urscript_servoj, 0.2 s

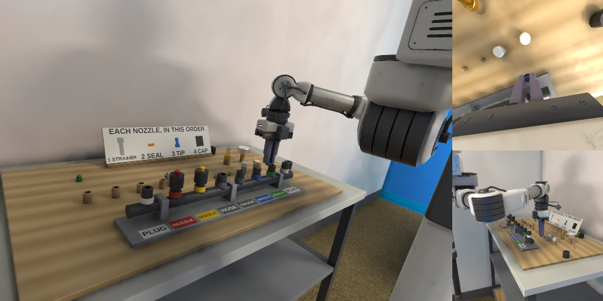R joints 81 88 -83 129 -88 96 -125, 598 -112 78, 0 -1 -100, -13 -99 1, 10. Torso joints 588. Base. Camera 76 496 312, 74 -61 -28, -60 -79 14
servoj([1.4184, 1.5396, -1.4552, 2.2470, -1.5298, 1.6818, -2.1872])
rq_move(232)
set_torso([0.588])
set_base([0.000, 0.000, 0.0000])

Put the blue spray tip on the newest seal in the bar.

servoj([1.3715, 1.6006, -1.3575, 2.3310, -1.4067, 1.7060, -2.0481])
rq_move(237)
